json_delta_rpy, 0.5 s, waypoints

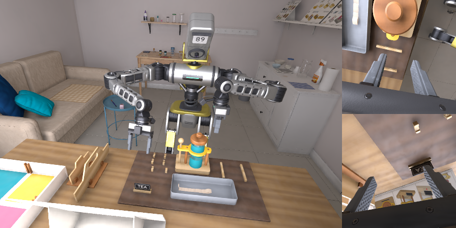R 525 -201 138, 43 -1 -91, 12 99 5, 84. L 419 145 245, 3 0 -100, -100 -6 -3, 44. Base. Camera 1206 47 720, -87 -13 -48, -17 98 4

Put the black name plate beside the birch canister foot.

{"right": {"position": {"x": 86.3, "y": 47.2, "z": -46.1}, "rotation": {"roll": -3.8, "pitch": -9.6, "yaw": 10.8}}, "left": {"position": {"x": -49.3, "y": 112.4, "z": -10.4}, "rotation": {"roll": 0.1, "pitch": -1.9, "yaw": -2.3}}, "base": {"forward": 0.1, "left": 0.0, "turn_left": 0.0}}
